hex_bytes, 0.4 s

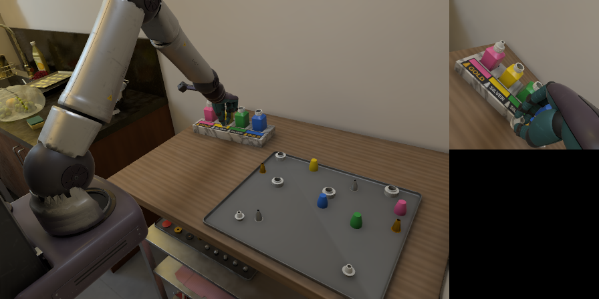R -58 510 1009, 3 100 6, 37 -7 93, 5, tips 15 35 124, 24 55 126, 6 54 126, -10 42 56, -22 41 51. Base. Camera 627, -6 53 85, 99 11 0

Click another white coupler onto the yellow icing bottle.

9CAC347307F47E993AFFF800800800800800800800800800800800800800800800800800800
